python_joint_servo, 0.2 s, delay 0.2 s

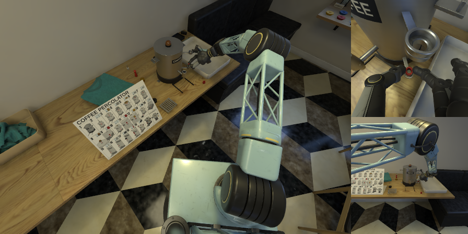R joints 12 71 22 62 36 45 -20, 969 178 108, 19 69 -70, 98 -21 6, 15, tips 0 -21 176, 30 108 169, 0 18 177, -30 108 169. Torso joints 571. Base. Camera 7 210 926, 50 4 -86, 8 -100 0
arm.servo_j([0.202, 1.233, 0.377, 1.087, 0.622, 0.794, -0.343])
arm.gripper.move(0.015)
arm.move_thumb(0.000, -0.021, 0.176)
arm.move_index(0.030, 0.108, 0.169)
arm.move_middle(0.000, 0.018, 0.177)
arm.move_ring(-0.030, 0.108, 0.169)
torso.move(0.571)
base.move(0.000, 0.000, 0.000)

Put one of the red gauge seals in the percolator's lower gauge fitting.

arm.servo_j([0.201, 1.254, 0.379, 1.076, 0.622, 0.787, -0.352])
arm.gripper.move(0.001)
arm.move_thumb(0.000, -0.020, 0.176)
arm.move_index(0.030, 0.108, 0.168)
arm.move_middle(0.000, 0.016, 0.177)
arm.move_ring(-0.030, 0.109, 0.168)
